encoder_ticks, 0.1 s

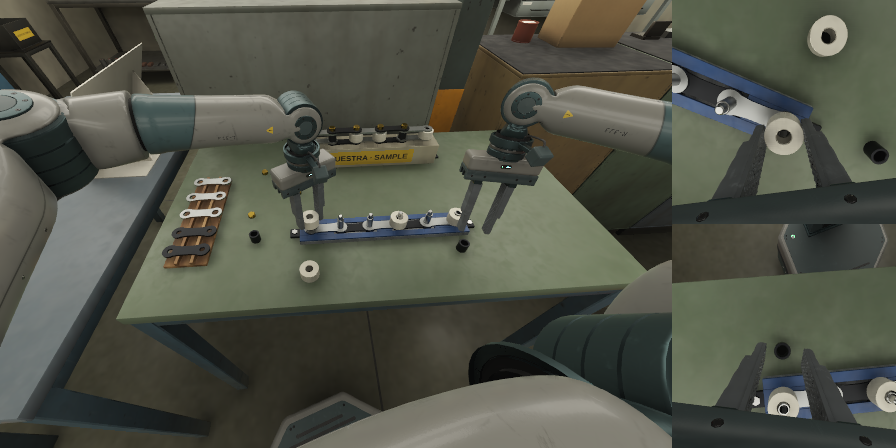R joints 112 85 -111 122 -75 95 -113, 375 -463 87, -21 12 -97, 50 87 0, 44. L joints 96 0 -100 87 -83 81 -79, 555 -125 59, 0 0 -100, -26 97 0, 43. Torso joints 672. Camera 128 -31 535, 61 -23 -75, -36 -93 0
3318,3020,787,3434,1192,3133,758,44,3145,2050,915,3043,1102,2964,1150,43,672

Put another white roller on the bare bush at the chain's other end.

3318,3020,787,3434,1192,3133,758,44,3138,2049,910,3042,1095,2959,1151,33,672
